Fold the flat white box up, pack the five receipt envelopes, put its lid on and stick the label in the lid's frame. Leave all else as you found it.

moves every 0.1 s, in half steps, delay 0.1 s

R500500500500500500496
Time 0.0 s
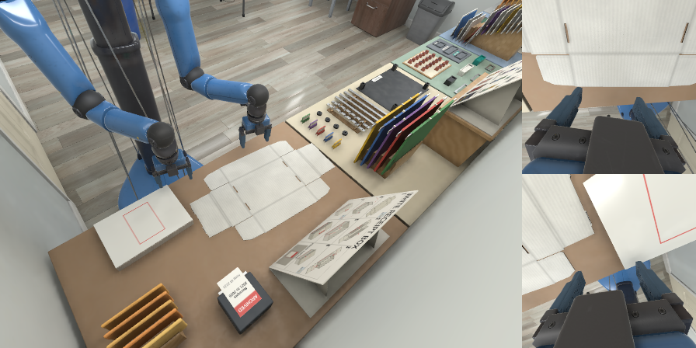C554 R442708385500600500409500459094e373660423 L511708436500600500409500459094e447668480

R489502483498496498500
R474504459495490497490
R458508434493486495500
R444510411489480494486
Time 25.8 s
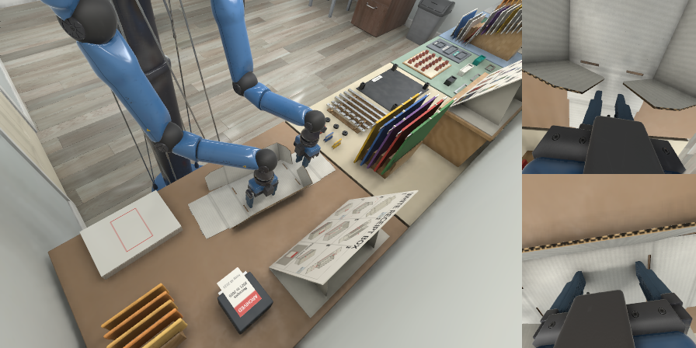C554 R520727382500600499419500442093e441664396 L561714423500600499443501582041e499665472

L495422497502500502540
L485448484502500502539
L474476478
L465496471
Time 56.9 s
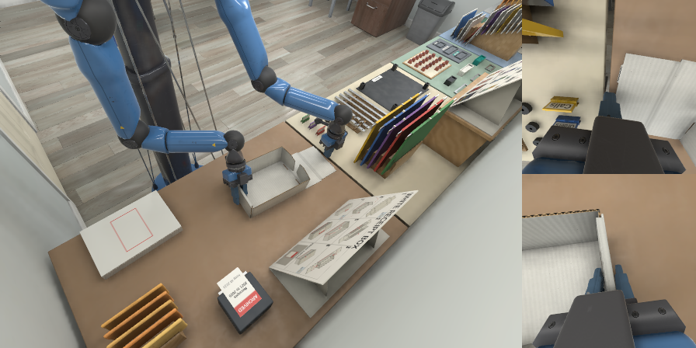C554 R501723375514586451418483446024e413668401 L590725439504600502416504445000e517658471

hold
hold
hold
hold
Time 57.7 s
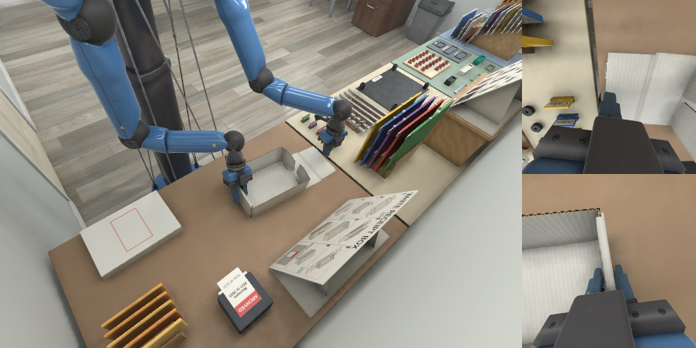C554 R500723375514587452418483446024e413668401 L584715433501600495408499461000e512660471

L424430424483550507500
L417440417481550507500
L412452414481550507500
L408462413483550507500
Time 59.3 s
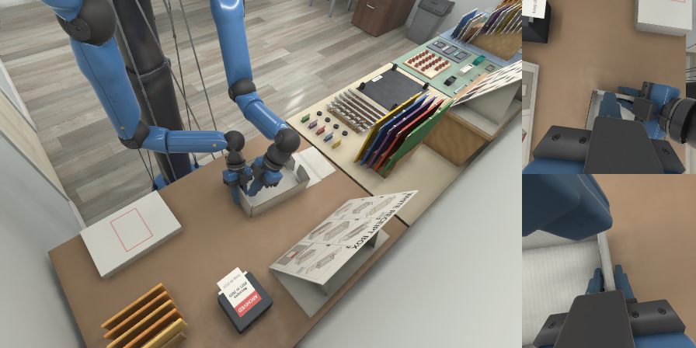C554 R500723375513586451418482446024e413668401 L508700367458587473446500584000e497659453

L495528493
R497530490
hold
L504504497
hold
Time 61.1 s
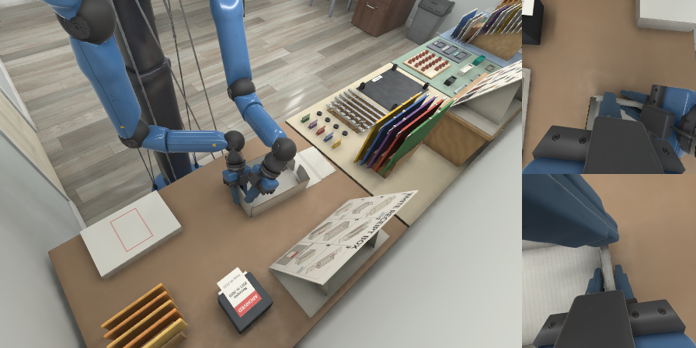C554 R500723375514586451418482446024e414668401 L507706366457586472446501584000e497659453

hold
hold
hold
R497524490 L499540496
R497518490 L501528496
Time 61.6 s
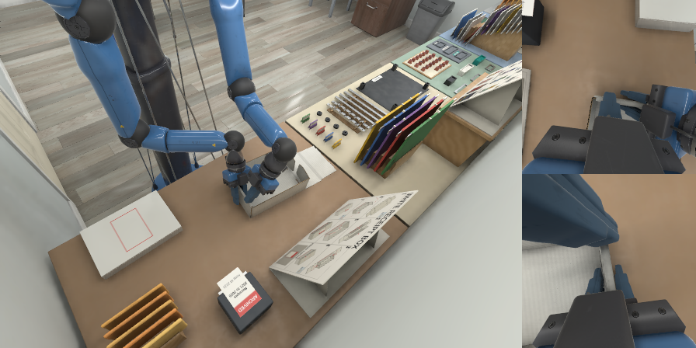C554 R500723375514586451418482446024e414668401 L507706366457586472446501584000e497659453

R497510492 L502518498
R499502492 L504506497
R499498492490500498497 L504496497
R497494494 L502486498
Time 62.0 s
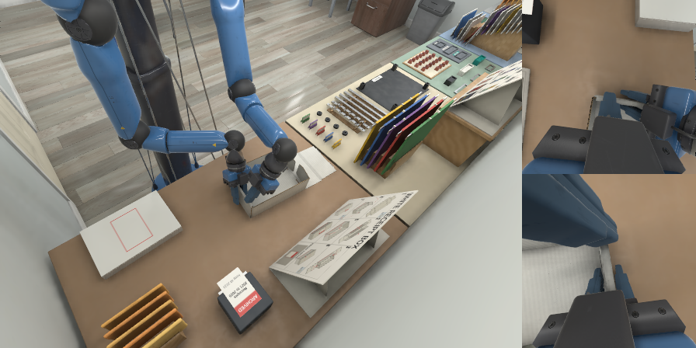C554 R501723375514585450418482446024e413669401 L508706366457586473446500584000e497660453

L500478500
R498500498 L498478502
L498488500
L500498500
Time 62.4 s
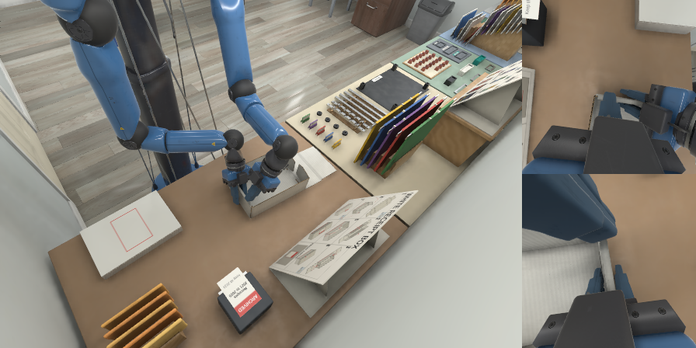C554 R500722374514584448417481447023e412668401 L507701366458587473446500584000e497659453

R500502498
hold
hold
hold
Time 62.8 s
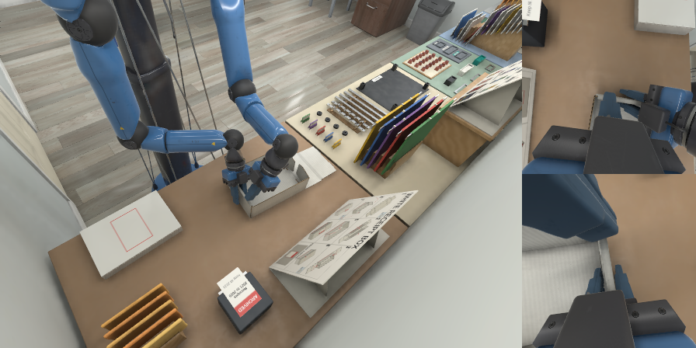C554 R500722374515584448417481447023e412668401 L508701366458587473446500584000e497659453

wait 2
L496502501
hold
L498500500
hold
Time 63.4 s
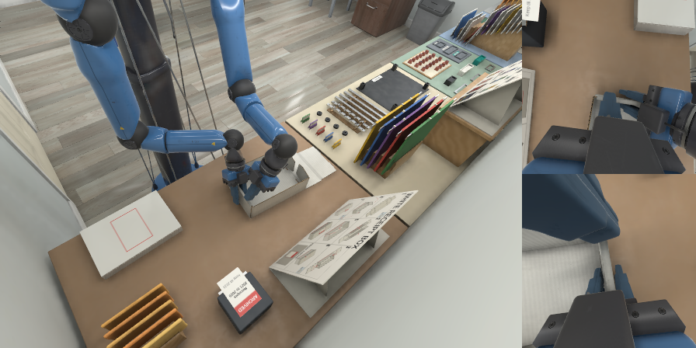C554 R500722374515584448417481447023e412668401 L507701366458587473446500584000e496659453

hold
R500506498 L523482517504492499500
R498512498 L550462539508480499500
R498516498 L578464561512466496500
R496518499 L597476581518454495500
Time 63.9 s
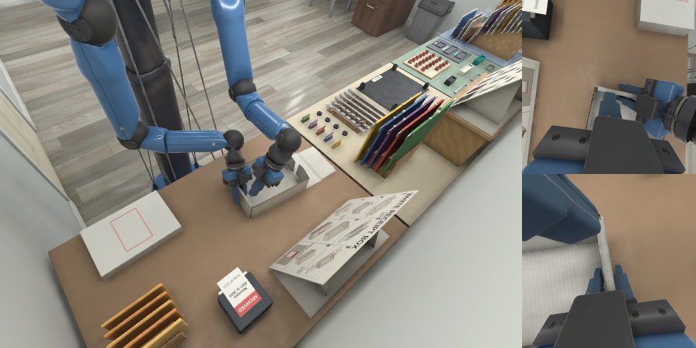C554 R500722374515585449418482446023e412668401 L514696372462588472437497578000e498661457

L607488591519448495500
L611498591521446495500
L611506591521446495500
L611510591521446495500
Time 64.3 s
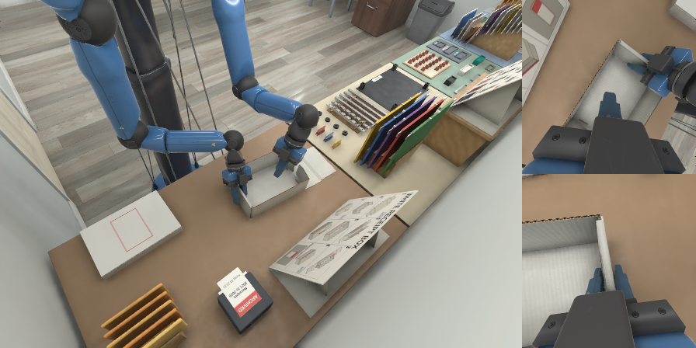C554 R500722374515585449417482447023e412668401 L537694391476593473412491547000e501662465

L609516593521444495500
L609522595521444493500
L607530593521446493500
L607538591521446495500
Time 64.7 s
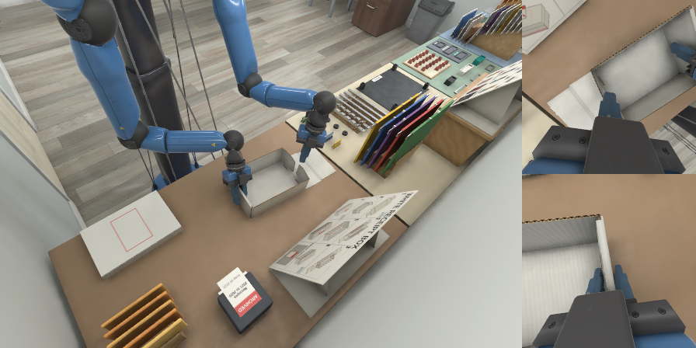C554 R500722374514585449417482447023e412668401 L561697412490598480401491506000e506662469

L602550590521446495500
L598560587521446493500
L588572578521448493500
L575580568519452493500
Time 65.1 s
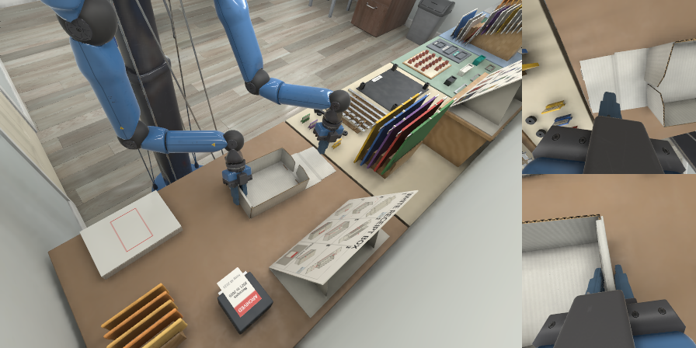C554 R500722374514585449417482447023e412668401 L580707429498600491405496470000e511661471

L549578543514466496500
L523566521508484497500
L509540507504494497500
hold
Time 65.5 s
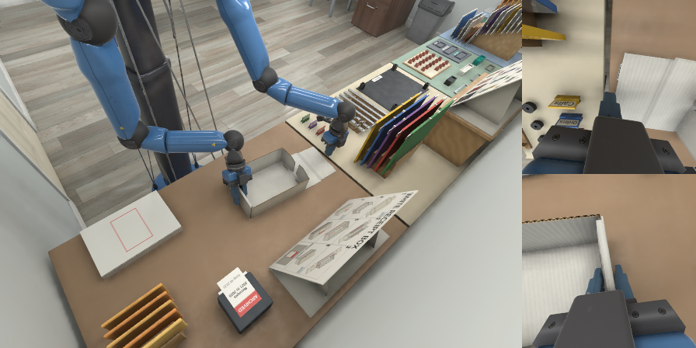C554 R500722374514585449417482447023e412668401 L591724439502600502416503446000e518658471

hold
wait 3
L502502498
hold
L504500497
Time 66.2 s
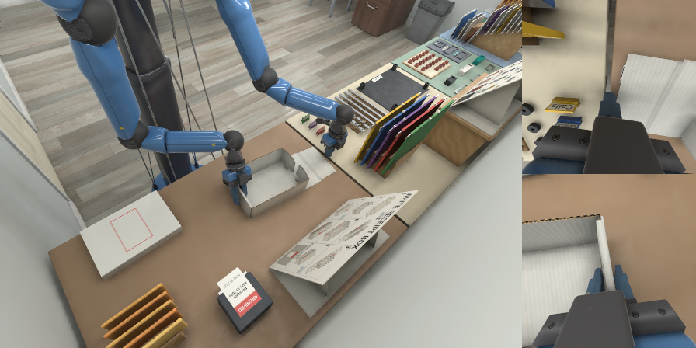C554 R500722374514585449417482447023e412668401 L591725439502600502416503446000e517658471

hold
hold
hold
L497512496
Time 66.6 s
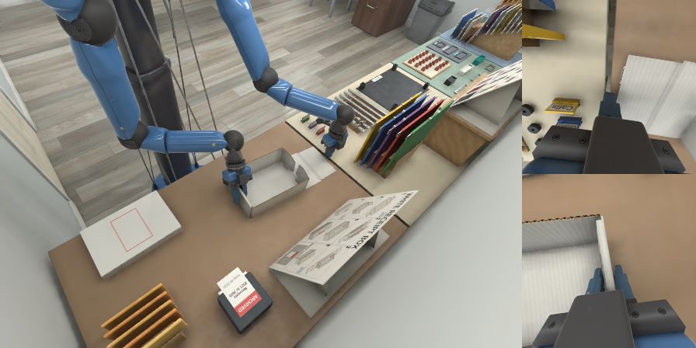C554 R500722374514585449417482447023e412668401 L591724439502600502416503446000e518658471

L495524493
L495522495
L497510496
L491504493
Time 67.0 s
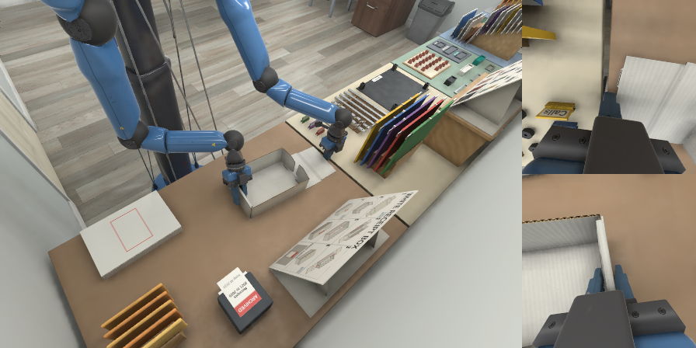C554 R500722374514585449417482447023e412668401 L591728438503600502416503446000e518658470

L486502490
R498516498 L489494492498502502500
L487482492497502505500
L485470492497500507500
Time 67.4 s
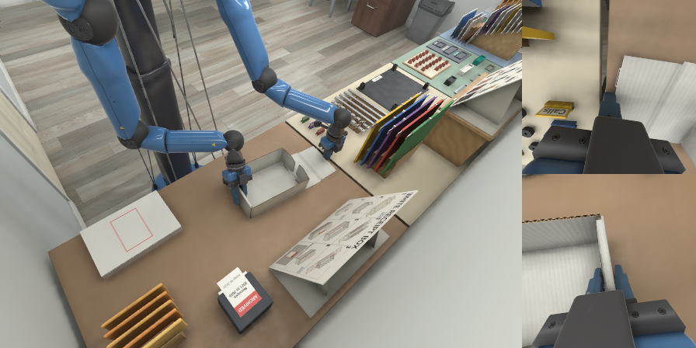C554 R500722374514585449418482446023e412668401 L590726437503600502416504446000e516658470

L480464489495500509500
L475458483
L468458478495502507500
L458466474490502512500
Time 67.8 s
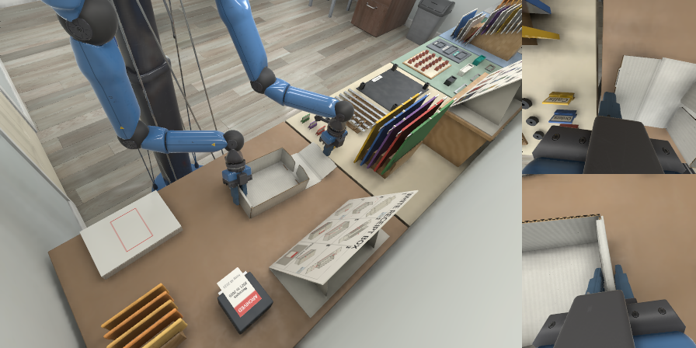C554 R500722374514585449418482446023e412668401 L587717435501600500416501445000e515659471

L449476469483502519500
L444494466483502521500
L449504467487502520500
L457508470490502518500
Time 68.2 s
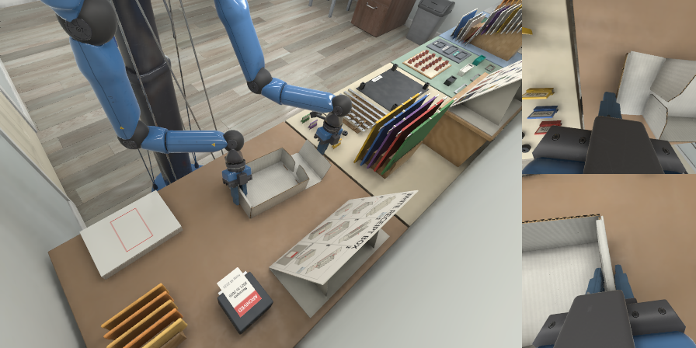C554 R500722374514585449417482447023e412668401 L576712428488599488417484447000e512660471

L464516475496502515500
L480534487501500508500
L495550497504500501500
L502556502506500497500
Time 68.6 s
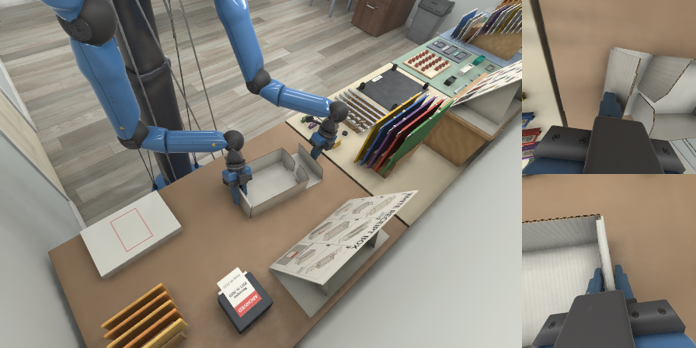C554 R500722374514585449417482447023e412668401 L571719425482598488418479447000e511660471

L504552501505500495500
L502530502503500495500
L498508500502500498510
L493492497500500502500
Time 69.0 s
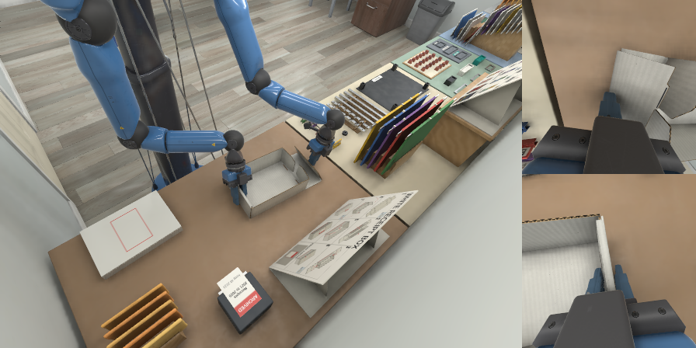C554 R500722374514585449417482447023e412668401 L572724426486598490417483447000e511661470

L491478493499500504530
L489464492497500507500
L486456490495500509540
L484458488487502510540
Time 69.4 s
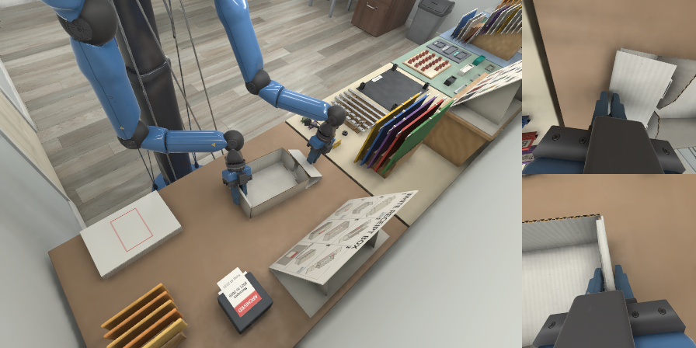C554 R500722374514585449417482446023e412668401 L569717424482598488418478447024e511661470

L486464488481502509540
L484472486480500513529
L481478483478500517523
L479486481477502520500
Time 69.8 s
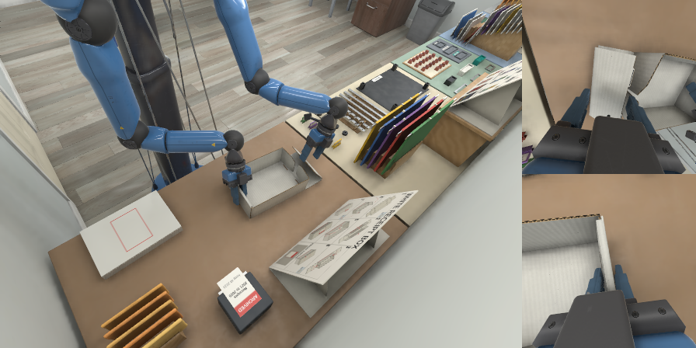C554 R500722374514585449417482447023e412668401 L565710421473593474420463452077e510661472

L477494479479504519500
L474498478484502517500
L473498480490502512500
L482500487493502507500
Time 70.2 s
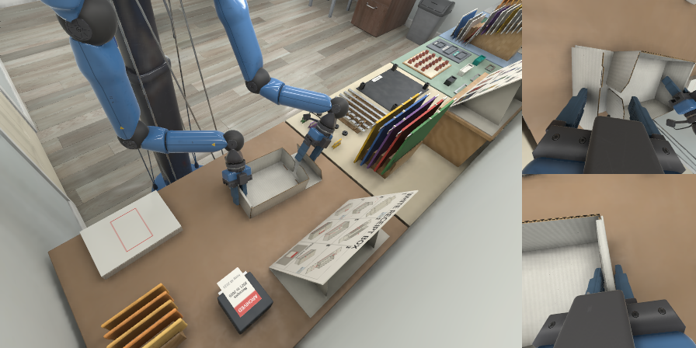C554 R500722374514585449417482447023e412668401 L560709418462586464424449458077e511661473

hold
hold
hold
R498518500502500500492 L518492511505498491460
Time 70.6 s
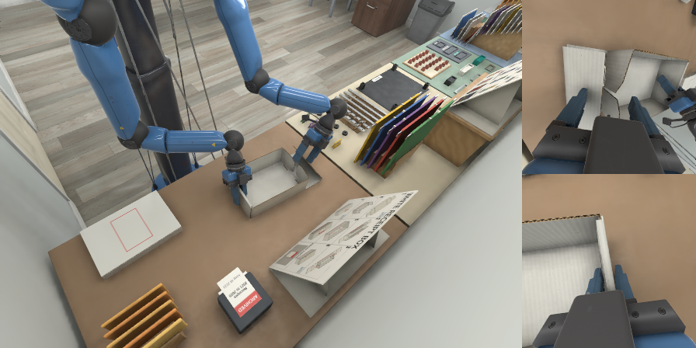C554 R500722374514585449417482447023e412668401 L559709417461584463425447460077e510661473

R497520505510500497500 L536484523510496482460
R497522505514500496491 L549478531511494478460
R495524507516500496491 L556476536511496476500
R495526507514500498500 L565476543514496474500
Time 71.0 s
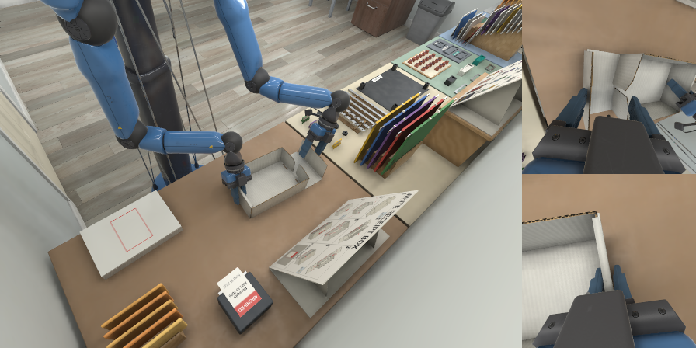C554 R500723376518590460416492446017e410668401 L568704423476592468419463454076e510661474

R495528507514500500492 L572480548516496473500
R495530507514498500500 L565492543517496477500
R495532505512498500500 L551502531516496483460
R494530501506500501496 L529506516511498490460
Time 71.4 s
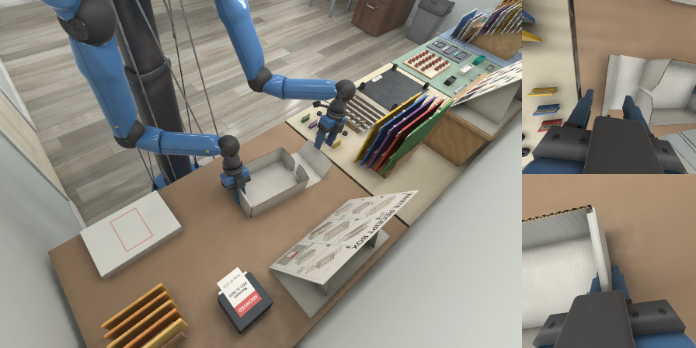C554 R500725377520594471417500445014e409668402 L581702433492597479416482448041e514660474

R496530499 L511504504506500497460
R496528499
L502502498500500500500
L502502498
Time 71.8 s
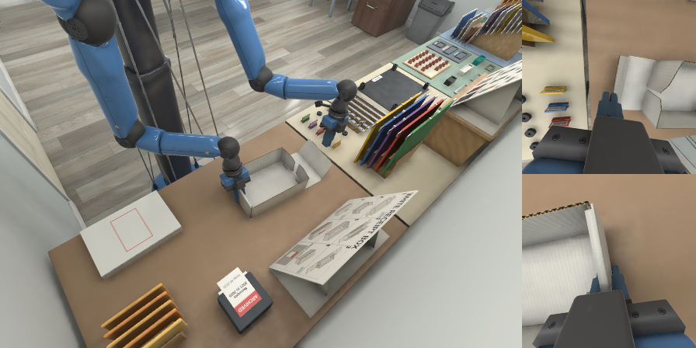C554 R500725378519594472416501445014e410668402 L582702433494598481416484448000e514660474

hold
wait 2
L507522503508500501500
L509542507514500500500
L502550500515500504500
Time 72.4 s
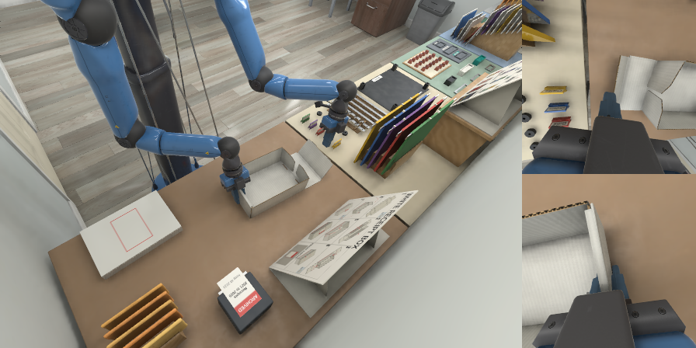C554 R500725378519594473416501445014e410668402 L583705434494599484416486448000e514660473

L488544490511500506500
L470526478503500508500
L457512470496500511500
L450506463494500513500
